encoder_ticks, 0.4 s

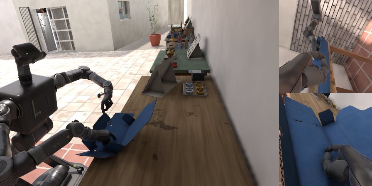R joints 78 46 -77 114 56 -51 27, 511 -76 1, 9 10 -99, 71 69 14, 0, tips 32 77 95, 29 110 121, 6 40 64, -10 37 58, -22 37 55. L joints 33 84 -40 115 147 -40 -118, 424 243 24, 49 -41 -77, 17 91 -37, 0, tips 33 -78 94, 29 -110 121, 5 -40 64, -10 -38 59, -22 -38 54. Torso joints 168. Base. Camera 910 -784 664, -22 88 -42, 97 21 -8
2938,2576,1170,3343,2687,1467,2357,0,32,77,95,29,110,121,6,40,64,-10,37,58,-22,37,55,2424,3001,1588,3360,3720,1591,707,0,33,-78,94,29,-110,121,5,-40,64,-10,-38,59,-22,-38,54,168,0,0,2048

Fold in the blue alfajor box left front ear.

2940,2564,1152,3328,2698,1437,2347,0,33,77,95,26,79,126,6,40,65,-10,37,58,-22,37,55,2490,2894,1537,3303,3609,1577,779,0,33,-78,94,29,-110,121,5,-40,64,-10,-38,59,-22,-37,55,169,0,0,2048
